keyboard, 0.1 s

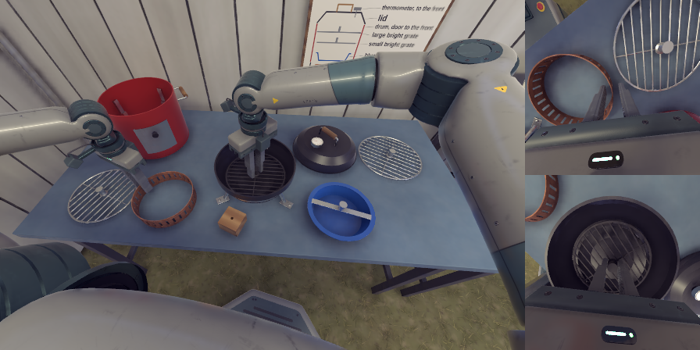R -22 494 404, 0 100 0, 72 0 69, 23. L -387 547 384, 0 100 0, -90 0 45, 30. Camera 581, 0 79 62, 100 0 0

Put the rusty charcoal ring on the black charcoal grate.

R> z10 L> x28
